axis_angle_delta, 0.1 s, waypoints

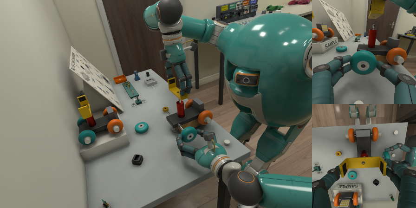R 438 -3 202, 0 0 -100, 0 100 0, 91, tips 0 -56 146, 12 52 147, -12 52 147. L 464 109 57, -1 -99 -14, -100 1 0, 52, tips 0 34 145, 12 -35 147, -12 -35 146. Base. Camera 679 493 489, -24 -80 -54, -91 38 -16

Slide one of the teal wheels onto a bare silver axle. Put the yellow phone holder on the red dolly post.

right position: -0.2 0.1 -0.8; rotation: -0.36 -0.74 0.57 0.5; gripper: 7.6; thumb: 0.0 0.8 0.1; index: 0.0 -0.6 0.1; middle: 0.0 -0.6 0.0
left position: 0.0 -0.6 -0.4; rotation: 0.55 -0.16 -0.82 0.4; gripper: 3.8; thumb: 0.0 -1.8 -0.4; index: 0.0 1.6 -0.3; middle: 0.0 1.5 -0.3
base: 0.0 0.0 0.0
